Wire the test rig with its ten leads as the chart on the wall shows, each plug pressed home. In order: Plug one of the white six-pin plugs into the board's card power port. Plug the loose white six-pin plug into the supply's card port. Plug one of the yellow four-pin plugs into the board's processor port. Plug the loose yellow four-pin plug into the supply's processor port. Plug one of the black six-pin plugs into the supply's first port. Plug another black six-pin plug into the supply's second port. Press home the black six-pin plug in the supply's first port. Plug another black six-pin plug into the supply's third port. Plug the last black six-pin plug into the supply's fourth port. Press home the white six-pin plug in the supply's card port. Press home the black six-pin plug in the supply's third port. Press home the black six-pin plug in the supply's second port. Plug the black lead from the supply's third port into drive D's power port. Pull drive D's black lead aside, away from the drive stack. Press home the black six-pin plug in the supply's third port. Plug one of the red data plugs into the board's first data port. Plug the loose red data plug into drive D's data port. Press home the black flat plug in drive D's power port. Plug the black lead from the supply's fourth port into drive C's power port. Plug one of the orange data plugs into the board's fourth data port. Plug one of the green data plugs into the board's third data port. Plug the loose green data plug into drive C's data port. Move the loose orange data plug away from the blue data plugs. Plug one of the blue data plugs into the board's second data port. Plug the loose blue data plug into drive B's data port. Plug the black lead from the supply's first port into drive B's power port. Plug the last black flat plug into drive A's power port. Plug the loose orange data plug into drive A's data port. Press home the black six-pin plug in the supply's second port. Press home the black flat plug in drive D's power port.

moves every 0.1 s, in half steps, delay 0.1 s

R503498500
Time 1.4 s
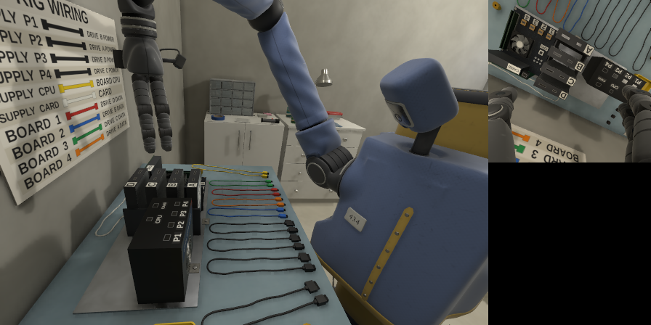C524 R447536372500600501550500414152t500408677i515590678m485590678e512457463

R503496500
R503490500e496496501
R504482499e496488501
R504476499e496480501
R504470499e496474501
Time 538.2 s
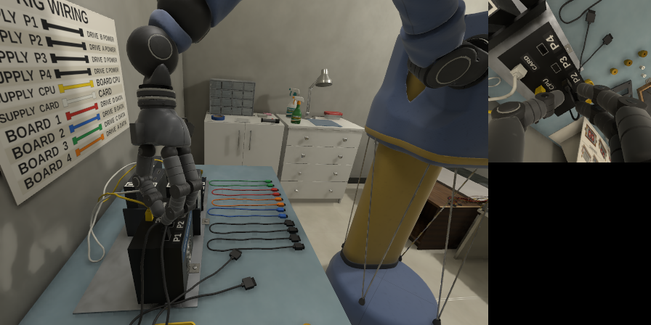C524 R466561336508596475586480453020t500478676i515521677m485521677e545407396

Rm500502501
R501498501500500500500m500502501
hold
R503498503
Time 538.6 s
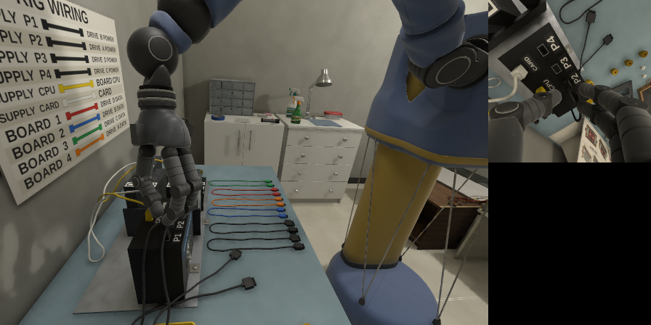C524 R465561336509596475586480453024t500476677i515522678m485523678e544407396

hold
R503498506
R501500510m500501500
R501500510
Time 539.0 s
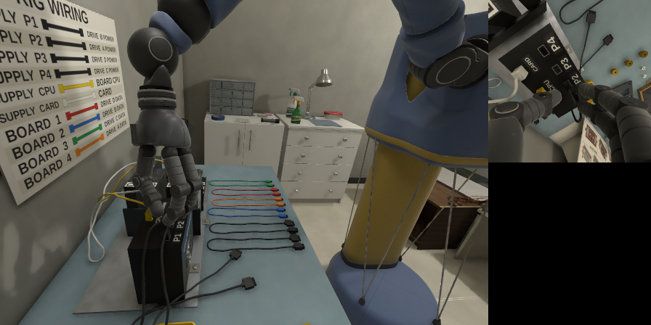C524 R465561337509596475586480453024t500476677i515522678m485524679e544407396

R501500507
Rm500499500
Rm500498500
Rt500501499
Rt500505499i500496500m500494499
Rt500505500m500493499
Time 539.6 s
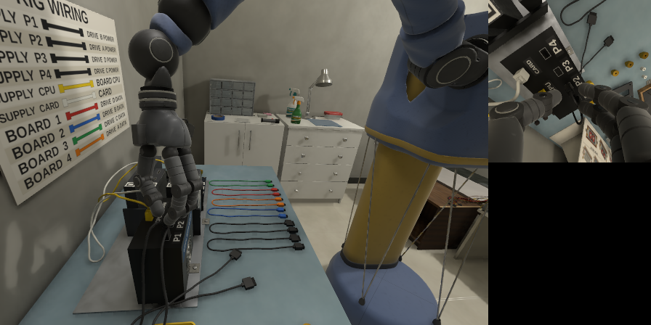C524 R465562338509596475586480453024t500477677i515522678m485525679e544407396

Ri500496500
Rt500504500i500496500m500500499
Rt500504500i500496500m500501500
Rt500504500i500496500
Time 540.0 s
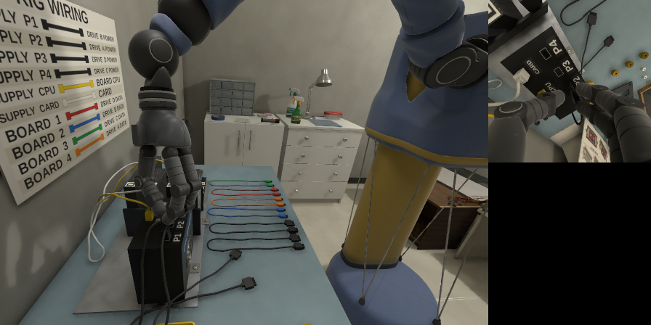C524 R465562338509596475586480453015t500482676i515518678m485521678e544407396

Rt500504500i500496500m500501500
Rt500504500i500496500
Rt500504500i500495500
Rt500499500i500499500
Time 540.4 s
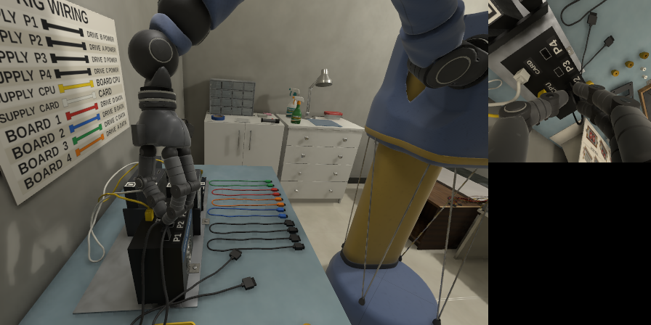C524 R465562338509596475586480453008t500487677i515514678m485522678e544407396

Rt500505498i500496498m500496499
Rt500509496i500492497m500492498
Rt500510496i500492497m500492498
Rt500506498i500494498m500495499
Rt500502499i500496499m500498500
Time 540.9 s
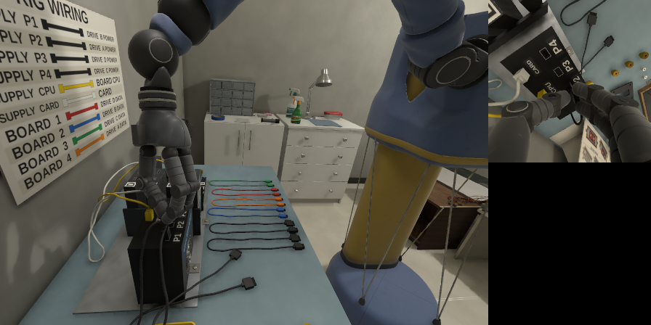C524 R465562338509596475586480453004t500490675i515513678m485520677e544407396

Rt500502499
Rt500503499
Ri500495498
hold
R501498499
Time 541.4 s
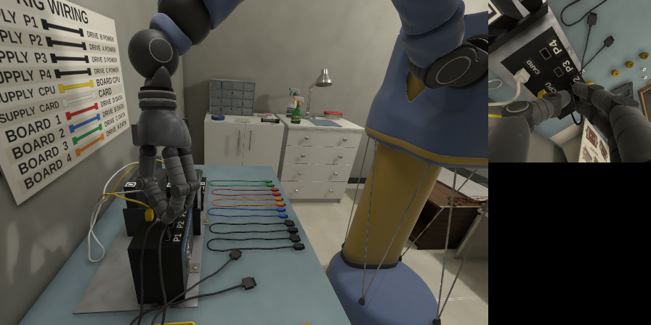C524 R465562338509596475586480453004t500490676i515513678m485519678e544407396

R501498496
R502500493
R502500493
R503502494
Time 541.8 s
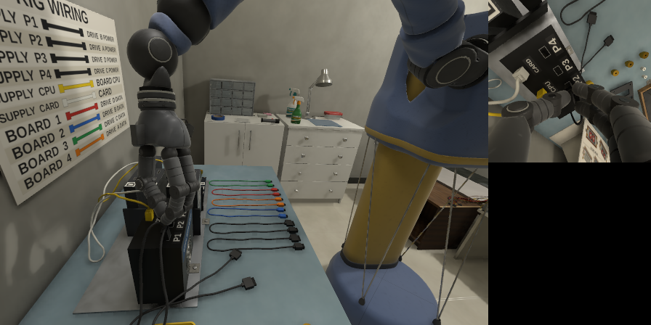C524 R465562337509596475586480453004t500490676i515513678m485519677e544408396

R503504497t500504498i500494498m500498499
R501506499
R501508501t500506498i500493498m500497499
R500512503
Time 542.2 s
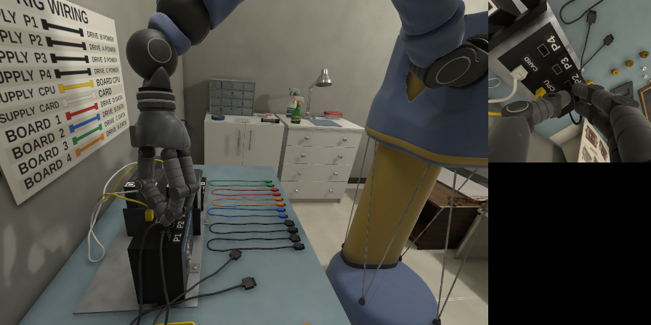C524 R465562336509596475586480453003t500490675i515513678m485518677e544408395

R501514501t500507497i500492497m500496499
R500514500
Rt500507497i500490497m500496500
R501512501
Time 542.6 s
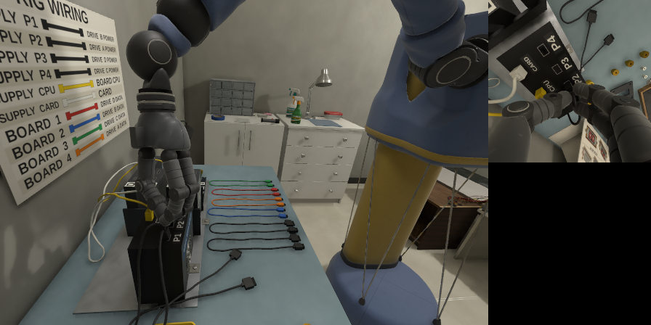C524 R465563336509596475586480453001t500492675i515515678m485516676e543409395

Rt500508497i500488496m500497500
hold
Rt500509496i500486495m500496499
hold
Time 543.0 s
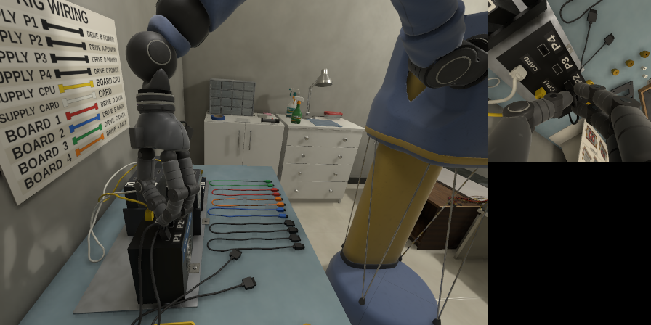C524 R465563336509596475586480454000t500493674i515515678m485514676e543409395

R501512501t500510496i500485495m500496499
hold
R500514503t500511495i500483494m500495499
hold
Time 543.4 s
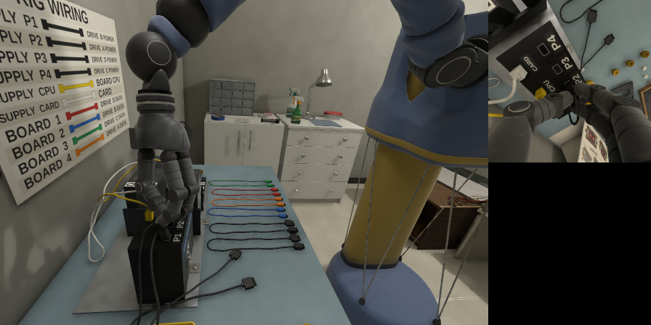C524 R465563336509596475586480453000t500494674i515516678m485513675e543409395

Rt500512494i500482493m500494498
hold
Rt500513493i500480493m500493498
hold
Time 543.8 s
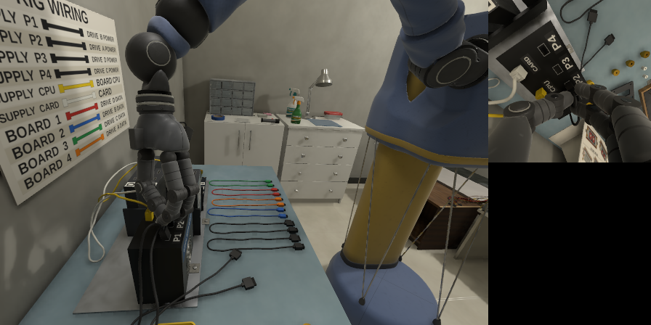C524 R465563336509596475586480453000t500494674i515516678m485512675e543410395

Rt500515492i500479492m500494498
hold
R501510501
R500512500
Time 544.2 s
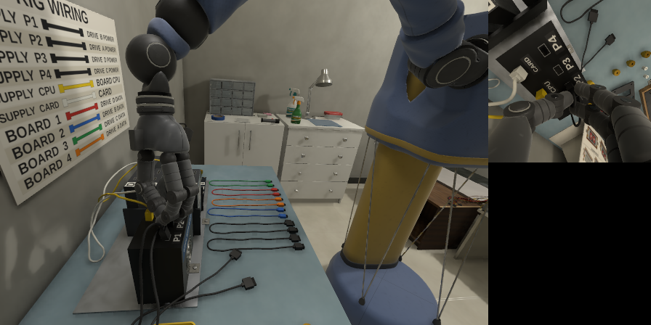C524 R465564336509596475586480453000t500494674i515516678m485510674e543410395

R500514500
R500516500
R501518501
hold
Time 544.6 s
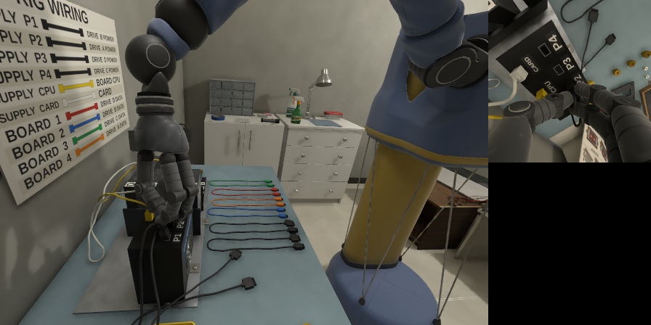C524 R465564336509596475586480453000t500494674i515516678m485510674e542410395

hold
R501508501
R501500501
R501496501
R501492501
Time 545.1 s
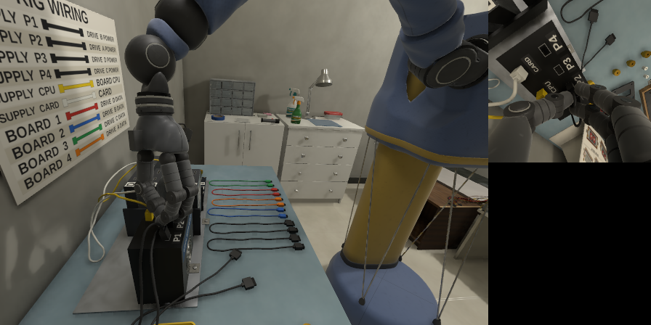C524 R465564336509596475586480453000t500494674i515516679m485510674e543410395

hold
hold
hold
R503494500t500511494i500482493m500496499
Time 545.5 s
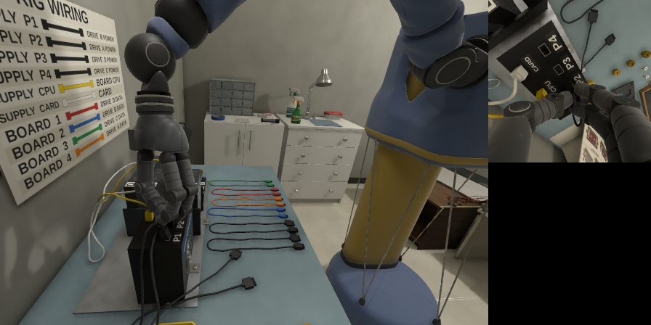C524 R465563336509596475586480453000t500495674i515515679m485510674e543409395

Rt500500498i500492496m500502501
R504488501t500487502i500503498m500509503
R504478501t500483503i500507499m500512504
R506462503t500483503i500508500m500512503e506496494
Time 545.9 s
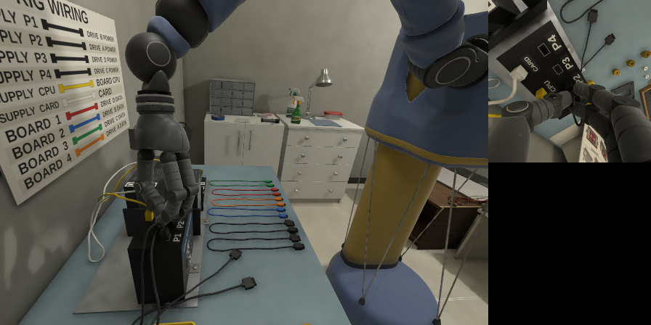C524 R465563336509596475586480453000t500491674i515515678m485512675e544408395

R506446503t500492501m500509502e514490486
R507428502i500502501m500503501e517480495
R506420503t500501500m500499500e514476509
R504446504
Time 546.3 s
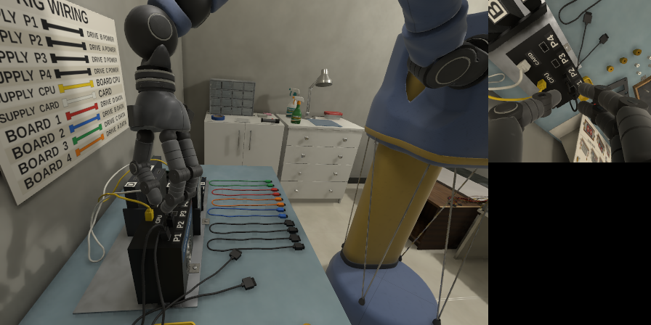C524 R466552336508596475586480453025t500476676i515522678m485524678e549402394

R500480503
R500498500
hold
hold
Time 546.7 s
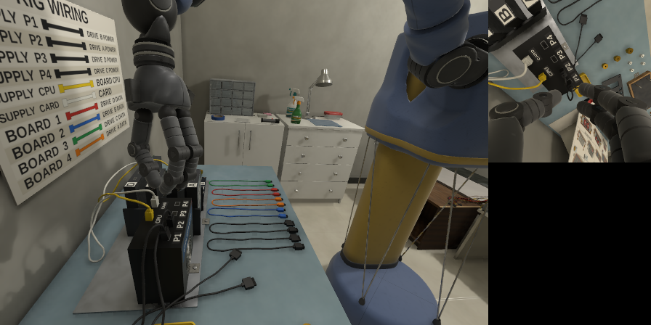C524 R466546336508596475586480453023t500477676i515522678m485522678e551399395

hold
R504494504
R504494504
hold
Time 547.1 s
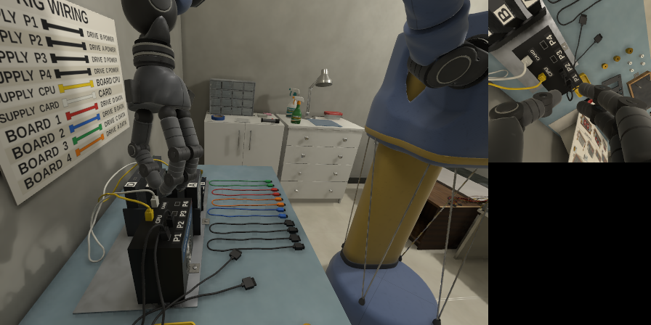C524 R466546336508596475586480453023t500477676i515522678m485522678e551399395

hold
R503512480t500496500i500504500m500504500
R503528460501500499500t500495500m500505500
R501538452i500504500
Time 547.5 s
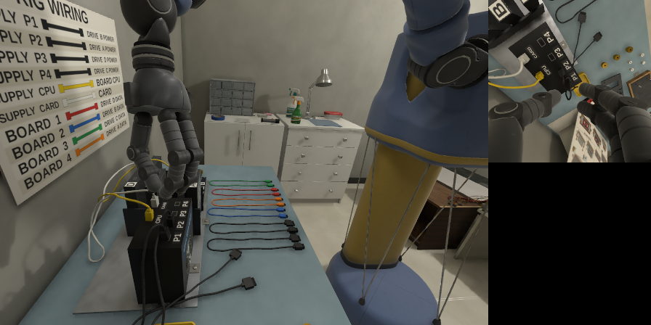C524 R466547333509596475586480453027t500475676i515524678m485524678e551399394

R499536456501500499500
R502518476
hold
hold
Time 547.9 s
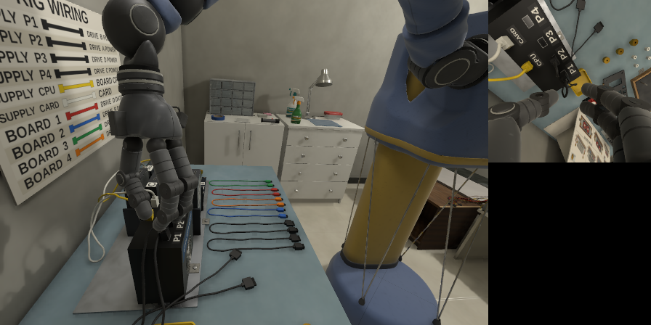C524 R466554326510597477586480453033t500472676i515527679m485527678e548407389

hold
R501498501
hold
R500500500
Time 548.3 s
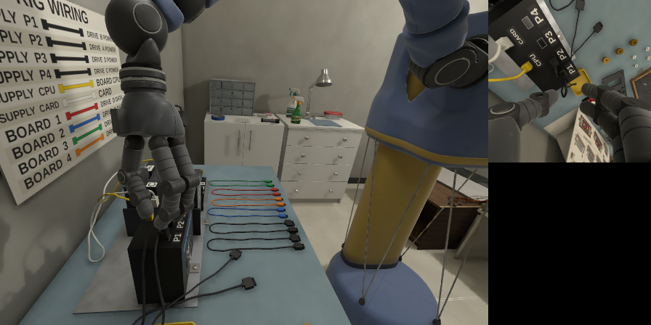C524 R466554326510597476586480453033t500472676i515527679m485527678e548406389

R500500500
R500500500
hold
hold
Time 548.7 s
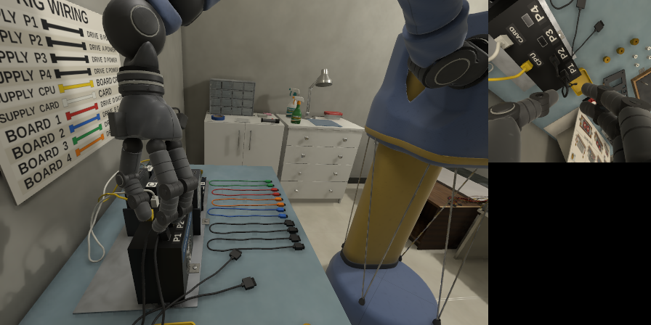C524 R465555325510597476586480453033t500472676i515527679m485527678e548407389

R503514506501500501500t500501500i500497500m500498500
R504532510503500500500t500502499i500497499
R503534509t500509497i500492497m500493498
R501524507t500502500i500498500m500498500
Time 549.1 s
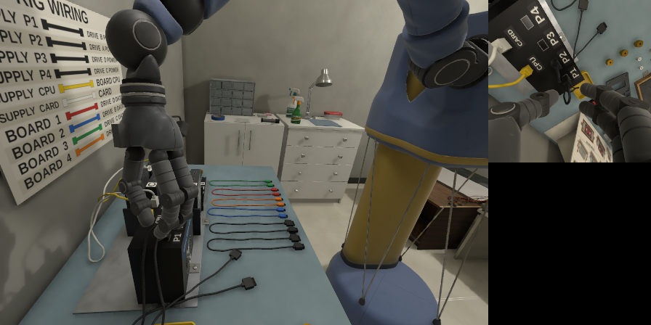C524 R466560326510597478586480452029t500473676i515524678m485525678e547409388

R503510506t500507498i500493498m500494498
R504500504t500499502i500501501m500500501
Rt500504499i500497499m500496499
Rt500497501i500503501m500502501
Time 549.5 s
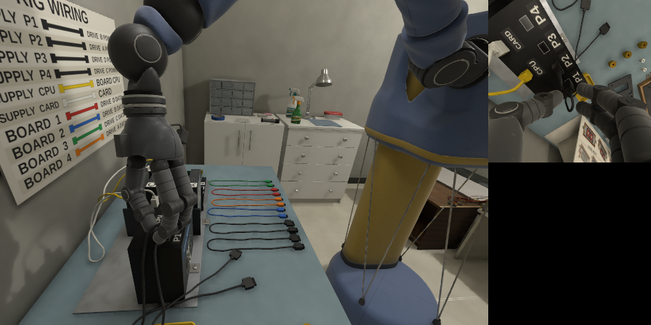C524 R466562327510597477586480452020t500478675i515520677m485521677e546411387

Rt500498501
Rm500502501
R503494503
hold
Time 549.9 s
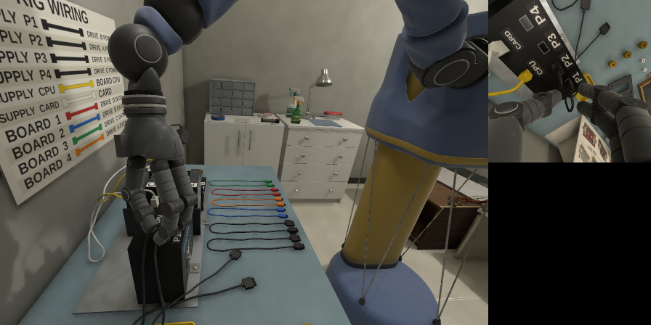C524 R466562327510597477586480452023t500476676i515522678m485522678e546411387

hold
hold
R504498501
R504500501
R504498501
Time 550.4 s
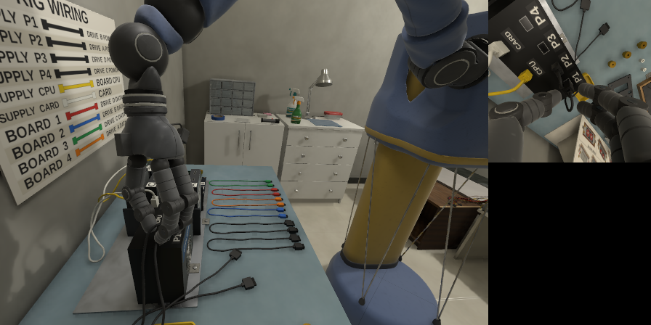C524 R466562327510597477586480452024t500476676i515522678m485523678e546411387

hold
hold
R503496503
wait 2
Rt500505500i500496500m500495500
hold
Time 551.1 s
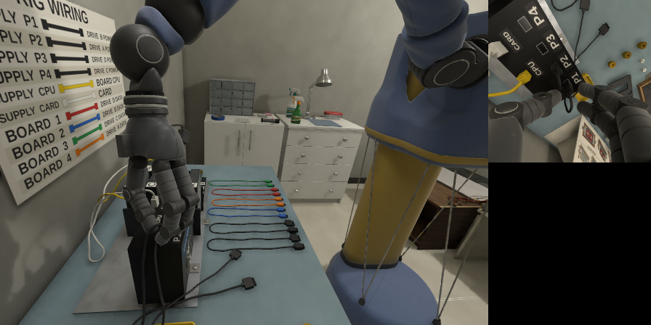C524 R466562327510597477586480452023t500476676i515522678m485522678e546411387

Rt500505500m500495500
Rt500505500i500496500m500495500
Rt500505500m500495500
Rt500505500i500496501m500495500
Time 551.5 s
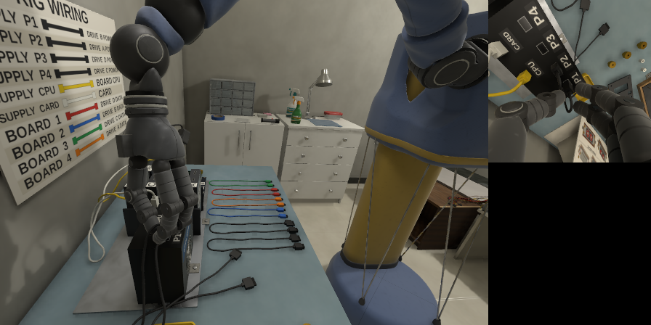C524 R466562327510597477586480452011t500483677i515517678m485516678e546411387

Rt500505500i500496501m500495500
Rt500506500i500495500m500495500
Rt500506500i500494500m500495500
Rt500507499i500499499m500495500
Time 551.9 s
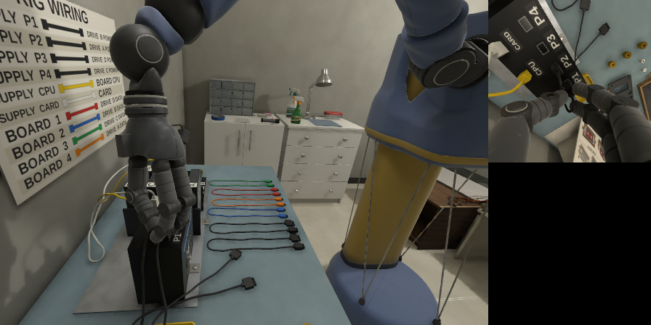C524 R466562327510597477586480452002t500487678i515513679m485510678e546411387

Rt500502499m500495500
Ri500499499m500494500
Rt500507497i500494498m500497498
Rt500512495i500490497m500495497
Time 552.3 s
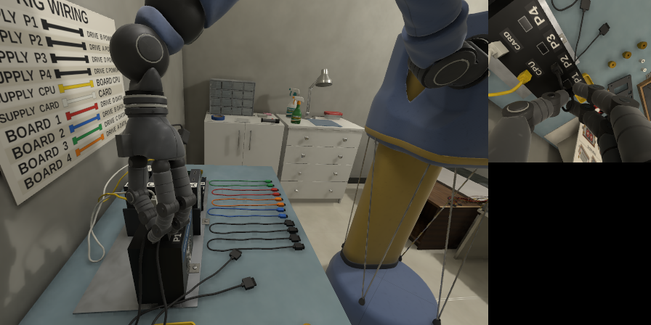C524 R466562327510597477586480453000t500488678i515514678m485505679e546411387

Rt500515493i500488496m500494496
Rt500513494i500489496m500495497
Rt500509497i500493498m500499499
Rt500506498i500494498m500501500
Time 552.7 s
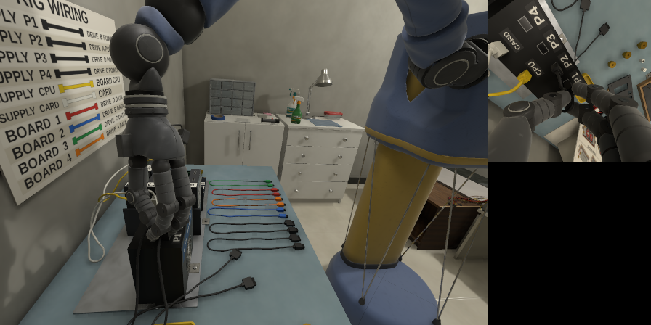C524 R466562327510597477586480453000t500491676i515513679m485503676e546411387

hold
hold
hold
R501504507
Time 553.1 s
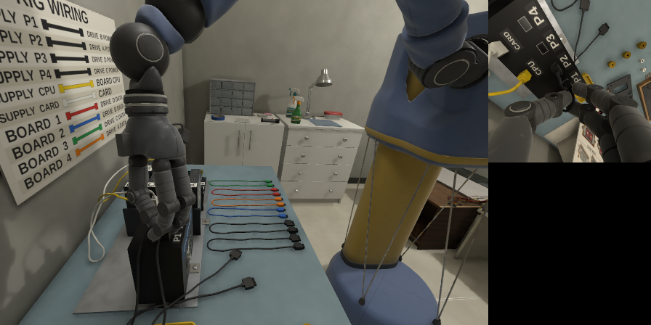C524 R466562327510597477586480453000t500492676i515513679m485505677e546411387

R500508511
R501512513
R501514510
hold
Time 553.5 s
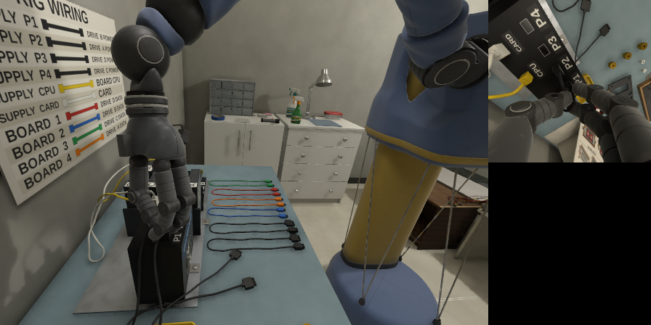C524 R466563328510597477586480453000t500494675i515513678m485506677e545411387

hold
hold
R503504506
R503496506
R503492506
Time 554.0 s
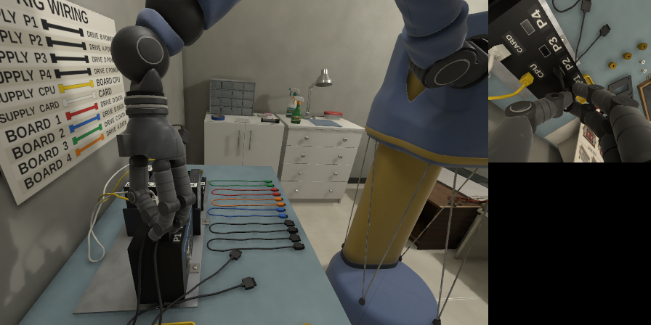C524 R466563328510597477586480453000t500494675i515513678m485506677e545412388

R501490504
hold
hold
R503494503500500500500
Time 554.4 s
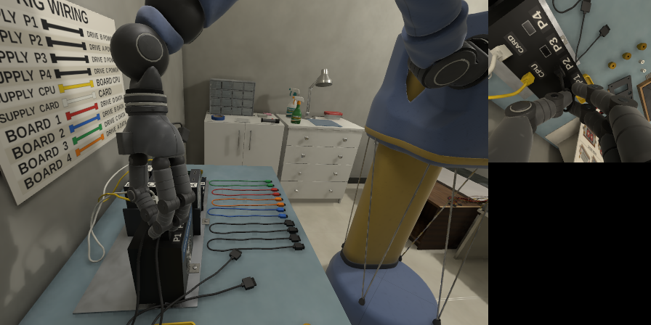C524 R466562328510597477586480452000t500493676i515512678m485506677e546411388

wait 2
Rt500499499i500499499m500502500
R504494504t500490500i500506499m500510500
R504486504t500485501i500510500m500515501
R506478503t500485501i500510500m500513501
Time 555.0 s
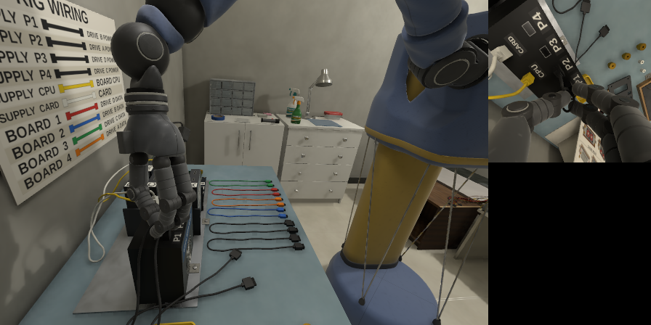C524 R466561329510597477586480452003t500487676i515514678m485511677e546410388

R506464503
R506448503t500497500i500502500
R507426502
R507420502
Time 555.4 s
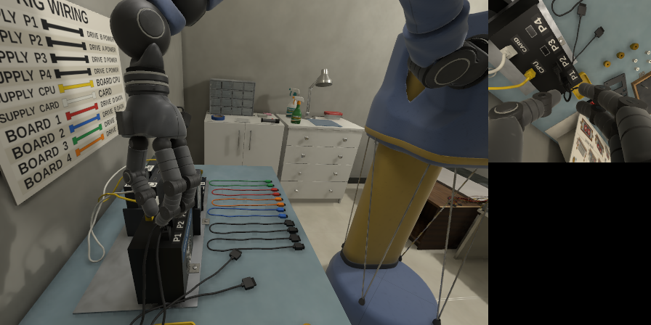C524 R467553329510597477586480452023t500476677i515522678m485521678e549406389

R504444501
hold
R500498500
hold
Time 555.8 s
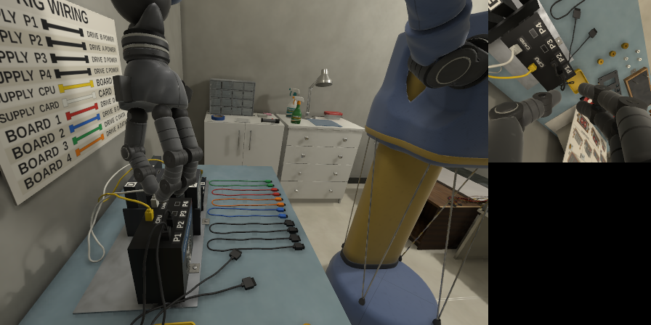C524 R467544329510597477586480452023t500476677i515522678m485522678e552400391

Ri500501500m500501500
Rt500491503i500510503m500510503
Rt500472507i500532507m500530506
Rt500447504i500547504m500553503
